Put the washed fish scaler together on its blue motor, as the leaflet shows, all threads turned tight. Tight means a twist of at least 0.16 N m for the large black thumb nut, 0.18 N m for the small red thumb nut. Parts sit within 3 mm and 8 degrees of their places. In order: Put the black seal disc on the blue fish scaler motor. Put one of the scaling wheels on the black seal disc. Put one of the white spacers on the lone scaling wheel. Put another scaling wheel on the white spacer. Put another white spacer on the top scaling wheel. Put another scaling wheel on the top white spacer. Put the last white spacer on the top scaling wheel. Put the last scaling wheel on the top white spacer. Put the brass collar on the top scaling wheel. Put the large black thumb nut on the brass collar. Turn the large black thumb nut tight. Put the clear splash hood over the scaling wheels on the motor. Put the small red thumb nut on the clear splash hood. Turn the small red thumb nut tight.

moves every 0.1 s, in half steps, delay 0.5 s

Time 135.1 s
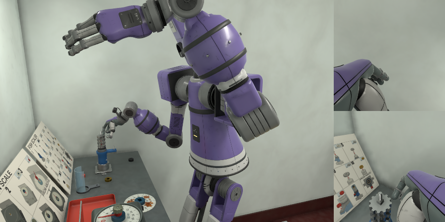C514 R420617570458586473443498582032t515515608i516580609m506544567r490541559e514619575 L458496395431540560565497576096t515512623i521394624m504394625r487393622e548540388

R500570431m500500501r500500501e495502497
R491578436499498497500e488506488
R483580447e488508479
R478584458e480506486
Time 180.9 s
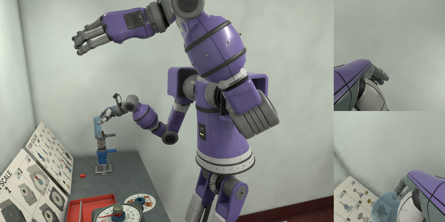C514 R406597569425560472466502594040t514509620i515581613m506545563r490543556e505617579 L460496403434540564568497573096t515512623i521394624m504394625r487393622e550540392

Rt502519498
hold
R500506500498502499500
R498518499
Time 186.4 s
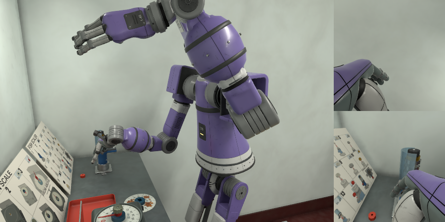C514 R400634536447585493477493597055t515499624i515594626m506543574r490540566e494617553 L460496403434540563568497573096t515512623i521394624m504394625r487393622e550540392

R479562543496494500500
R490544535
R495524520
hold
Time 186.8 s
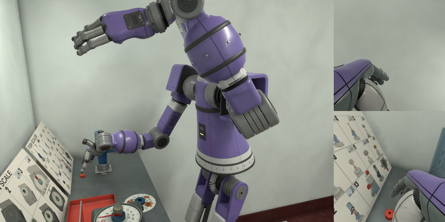C514 R387650542451586485468498595055t515499624i515594626m506543574r490540566e487613559 L460496403434540563568497573096t515512623i521394624m504394625r487393622e550540392

hold
hold
R502518501t500504500i500499499
R500534500t500507497i500494495
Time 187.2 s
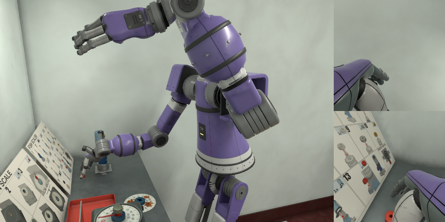C514 R385658548452586483466500594055t515499624i515594626m506543574r490540566e486613562 L460496403434540564568497573096t515512623i521394624m504394625r487393622e550540392

R500536500t500511491i500489488
R500528500t500513483i501487483
R503526504t499511489i501494492
R501518503t496505499i500496498m500500499r500500499
Rt498507500i501492497m500500497r500500497
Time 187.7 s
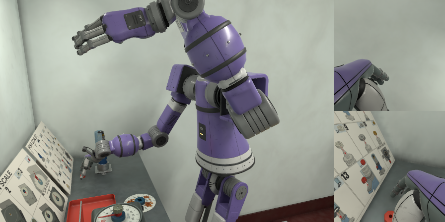C514 R385661548452586483466500594052t515501624i515592625m506543574r490540566e486613561 L460496403434540564568497573096t515512623i521394624m504394625r487393622e550540392

Rt499512498i502488494
Ri502490495m500500497r500500497
Rt498495497i499507501m500500503r500500503
Rt497490498i498511502
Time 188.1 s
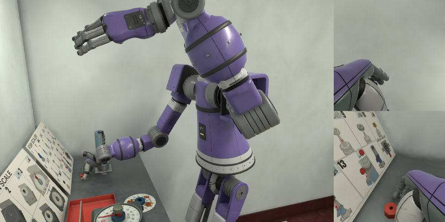C514 R384665548451586482466500594030t517515610i516578610m506543574r490540566e486613560 L460496403434540564568497573096t515512623i521394624m504394625r487393622e550540392

Rt497488498
Rt497492499
hold
R500502500
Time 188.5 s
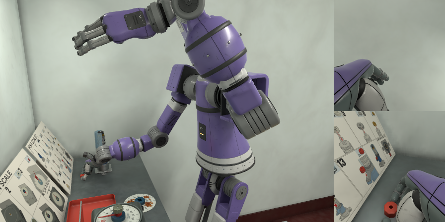C514 R384666548452586482466500594017t518524607i517569606m506543572r490540563e486613560 L459496403434540564568497573096t515512623i521394624m504394625r487393622e550540392

R500502500
hold
Rt499498498
Rt499499498
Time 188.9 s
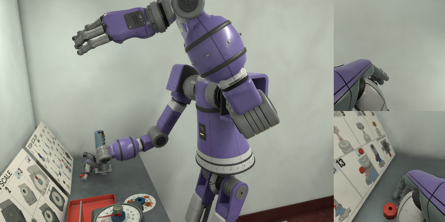C514 R384665548451586482466500594031t516515607i516578607m506543575r490540566e486613560 L460496403434540564568497573096t515512623i521394624m504394625r487393622e550540392

Rt500503498i500496500
Rt501505499i501495500
Rt501505499
Rt501505500i501495500
Ri500495500
Rt500503500i500496500
Rt500502500i500496500
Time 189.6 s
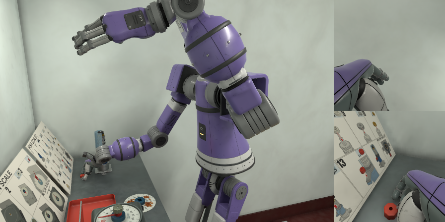C514 R384665548452586482466500594027t516517606i516574607m506543575r490540566e486613560 L460496403434540564568497573096t515512623i521394624m504394625r487393622e550540392

Rt500503500i500496501
Rt501503500i501496500
Rt501504500i501495500
Rt501504500i501495500
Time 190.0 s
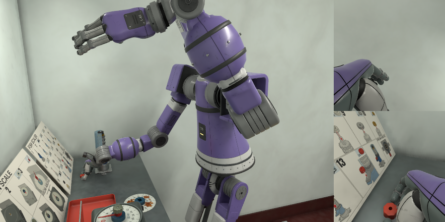C514 R384665548452586482466500594019t517522606i517569607m506543575r490540566e486613560 L460496403434540564568497573096t515512623i521394624m504394625r487393622e550540392

Rt500500499i500499500
Rt500502498i500498498m500500498r500500499
Rt500505498i501495497m500500497r500500497
Rm500500497
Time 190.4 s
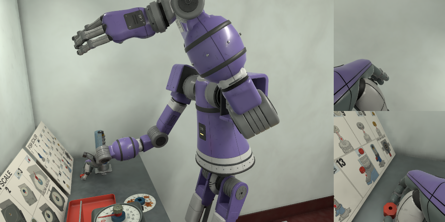C514 R384665548452586483466500594013t517526607i518564608m506543575r490540566e486613560 L460496403434540564568497573096t515512623i521394624m504394625r487393622e550540392

Rt500506498i501493497m500500497r500500497
Rm500500497r500500497
Rm500500497r500500497
Rm500500497r500500497
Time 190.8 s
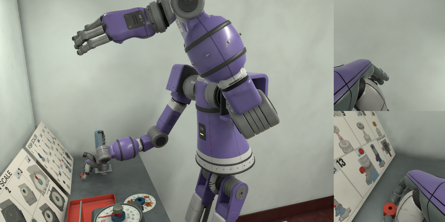C514 R384665548452586483466500594012t518527606i518564608m507543573r490540565e486613560 L460496403434540564568497573096t515512623i521394624m504394625r487393622e550540392

R502498496
R510492489m500500497r500501497
R521478479
R538454467500498500500m500500497
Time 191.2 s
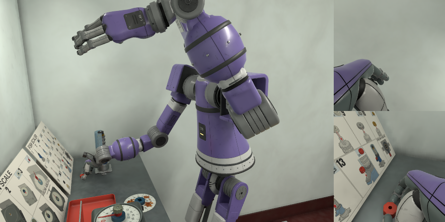C514 R384665548452586483466500594011t518528607i518564608m507544569r490540560e486613560 L460496403434540564568497573096t515512623i521394624m504394625r487393622e550540392

R553434459499496497500m500501498r500501499
R564426460499494497500
R566422465499492497500
R565422476502492496500t499505497m500501499r499501499e529510514
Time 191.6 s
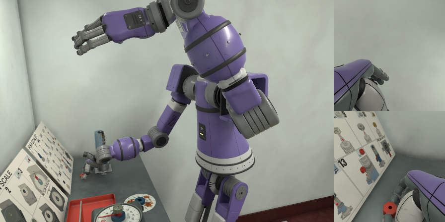C514 R387663546452586482466500594011t518528607i518564608m507544566r490541557e488614560 L459496403434540564568497573096t515512623i521394624m504394625r487393622e550540392

R568420484502494496500e525508517
R569422496499494497500e526506519
R570424512
R568430533501496498500
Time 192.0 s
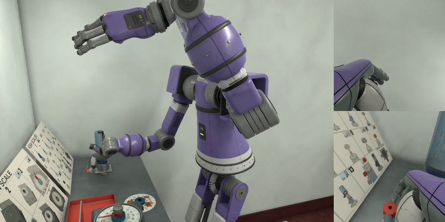C514 R401646537454586480461501592011t518528607i518564608m507545563r490542556e497618561 L460496403434540564568497573096t515512623i521394624m504394625r487393622e550540392

R563442553
R551458574500498500500e537496560
R540474593499500502500e547490574
R527490600501500503500e554486573
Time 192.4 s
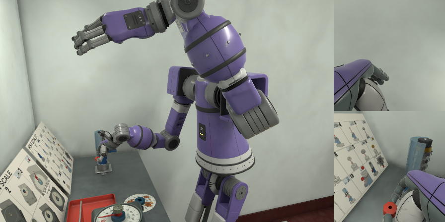C514 R414631537455587478458501591012t518528607i518564608m507545563r489543556e503619565 L460496403434540564568497573096t515512623i521394624m504394625r487393622e550540392

R519506603501502503500e561482567
R515528598e569480560
R511540583e564480547
R504538555
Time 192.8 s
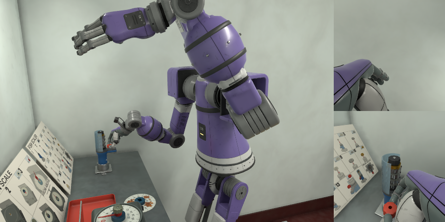C514 R426621555455586477457501590012t518528607i518564608m507545563r489543556e511618577 L460496403434540564568497573096t515512623i521394624m504394625r487393622e550540392

R500528531
hold
R501504503
Rt498505498
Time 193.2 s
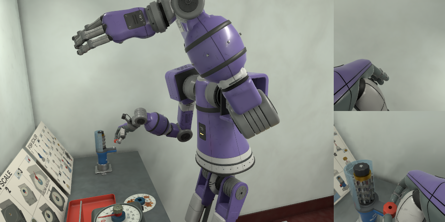C514 R429626572454586478457501590012t518528607i518564608m507545563r489543556e525614590 L460496403434540564568497573096t515512623i521394624m504394625r487393622e550540392

hold
R495500497
R480500490
R469500485
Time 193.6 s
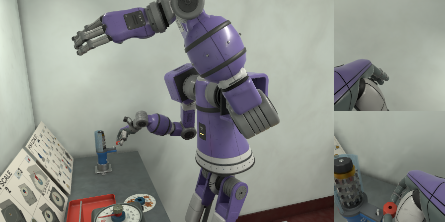C514 R429630576454586478458500591012t518528607i518564608m507545563r489543556e528613592 L460496403434540564568497573096t515512623i521394624m504394625r487393622e550540392

R472506489
R484508492499500502500
R495506497
hold
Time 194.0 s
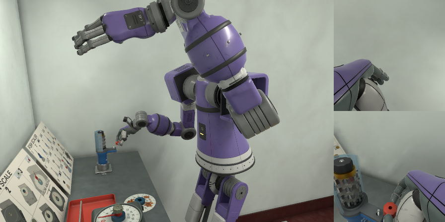C514 R427630575454586478458500591012t517528607i518564608m507545563r489543556e526614591 L460496403434540564568497573096t515512623i521394624m504394625r487393622e550540392

hold
hold
hold
R500502500
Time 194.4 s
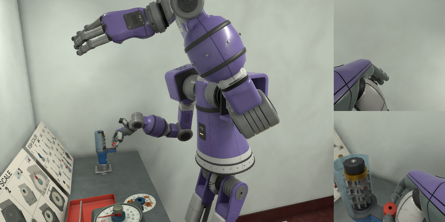C514 R423631573453586478458500591012t517528607i518564608m507545563r489543556e523615589 L460496403434540564568497573096t515512623i521394624m504394625r487393622e550540392

R500504500
R500506500
R500508500
R500508500
R500510500
R500510500
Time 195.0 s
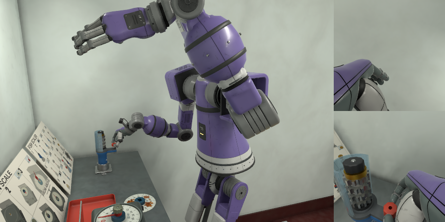C514 R423631574453586478458500591012t517528607i518564608m507545563r489543556e523615589 L460496403434540564568497573096t515512623i521394624m504394625r487393622e550540392

R500508500
hold
hold
Rt500503498i501495498
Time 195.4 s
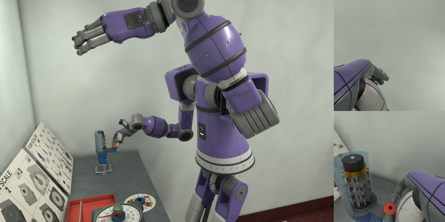C514 R423633574453586478458500591012t517528607i518564608m507545563r489543556e523615589 L460496403434540564568497573096t515512623i521394624m504394625r487393622e550540392

Rt500501500i500499500
Rt500499500i500501500
Rt500498500i500501500
R500502500t499497500i500502500
Rt499497500i499503500
Rt499497500i499504500
Rt500499500m500499503r500499503
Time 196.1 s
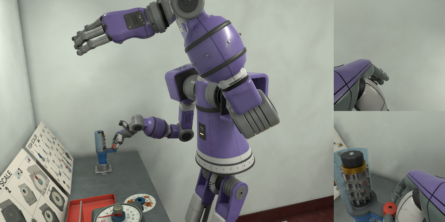C514 R423634574453586478458500591014t517527607i518565608m507545563r489543556e524615588 L460496403434540564568497573096t515512623i521394624m504394625r487393622e550540392

Rm500498507r500499505
Rm500498507r501499505
R500500500504498497500m500500506r501499505e495496511
R500500500506488492500m500500505r500499505
R498500499509480486500r500499504
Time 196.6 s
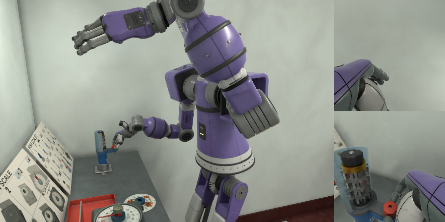C514 R423634574453586478458500591019t516524607i517569608m507545563r489543556e524615588 L460496403434540564568497573096t515512623i521394624m504394625r487393622e550540392

R497498501511476483500
R497498501511476483500
R496500498511476483500
R499500497510480485500r500500501
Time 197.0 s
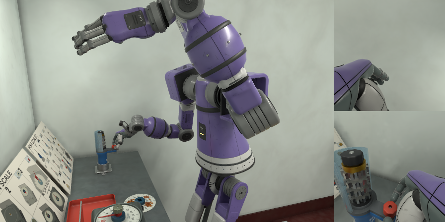C514 R423635573456587478455499589018t516524607i517570608m507543572r490541563e523614591 L460496403434540564568497573096t515512623i521394624m504394625r487393622e550540392

R505500489504488491500
R514500489502496496500
R525500499
R526502515i500498499
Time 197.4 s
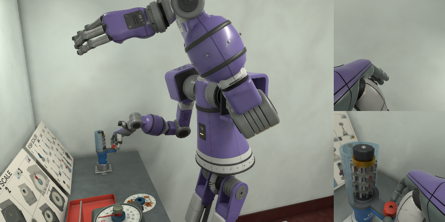C514 R423634574469593479442499581018t516524607i517570608m507543574r490541565e518611597 L460496403434540564568497573096t515512623i521394624m504394625r487393622e550540392

R500500531i501496498e510488520
R474500536e487488518
R466500510i500499500e472496502
R469500485
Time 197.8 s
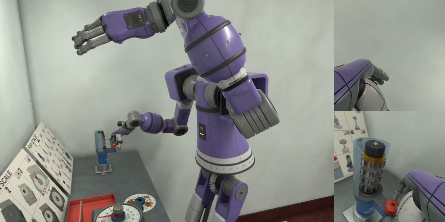C514 R426634573476595480436500576019t516524607i516573609m507543574r490541566e518610598 L459496403434540564568497573096t515512623i521394624m504394625r487393622e550540392

R465500476t505503499i500501500
R467500477
R492496467t506504498
R524496465t503504498
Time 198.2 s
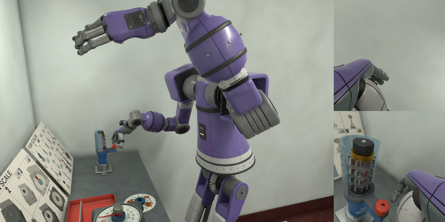C514 R424635578477595480436500576019t515522607i517569607m507543574r490541566e517608601 L460496403434540564568497573096t515512623i521394624m504394625r487393622e550540392

R537500489t499500500
R532504516
R533506525
R529506527i499496499e534490521
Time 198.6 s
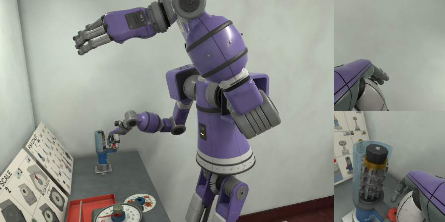C514 R419634573476595480436500576018t517523607i517570607m507543574r490541566e511610597 L460496403434540563568497573096t515512623i521394624m504394625r487393622e550540392

R503502535i500495499e512486521
R475498534i500496500e488488516
R466500510i500499500
R469502485i500501500
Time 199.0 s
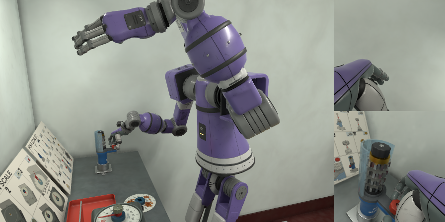C514 R425634571476595480436499576019t517524606i517574608m507543574r490541566e518610598 L459496403434540564568497573096t515512623i521394624m504394625r487393622e550540392

R462500477i500501500
R464498478t504503499
R495496469
R525496466t502503499
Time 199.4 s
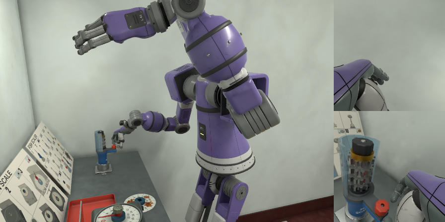C514 R424635578477595480435500576019t516522607i517569607m507543574r490541566e517608601 L460496403434540564568497573096t515512623i521394624m504394625r487393622e550540392

R537500489t500501500
R532504516t499499500e533492518
R533506525e538490523
R529506527t499499500e535490519
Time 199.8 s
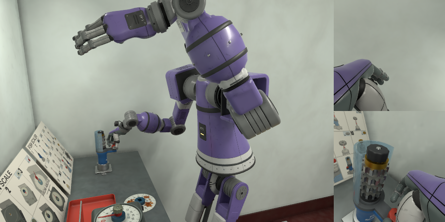C514 R418634573476595480436500577018t517524607i517570607m507543574r490541566e511610597 L459496403434540563568497573096t515512623i521394624m504394625r487393622e550540392

R503502535i500495499e514490518
R475498534e489490514
R467500508
R468500483i500501500
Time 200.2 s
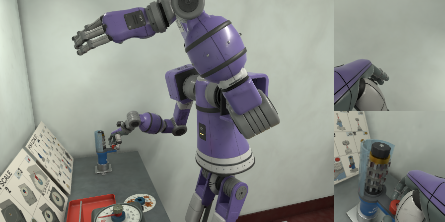C514 R425634572476595480436500576019t517524606i517574608m507543574r490541566e517609599 L459496403434540564568497573096t515512623i521394624m504394625r487393622e550540392

R463500475t504502500i500501500
R465500476t505503499
R493496468t504504499
R525496466t502503499
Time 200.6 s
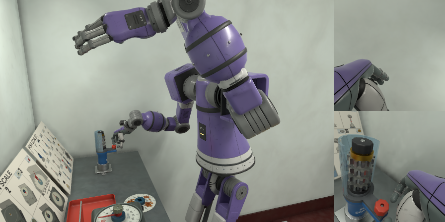C514 R424635577477595480435500576019t513522606i517569607m507543574r490541566e517607602 L460496403434540564568497573096t515512623i521394624m504394625r487393622e550540392

R534500490t500501500
R530504517t499499500
R533506525e538488523
R536506522
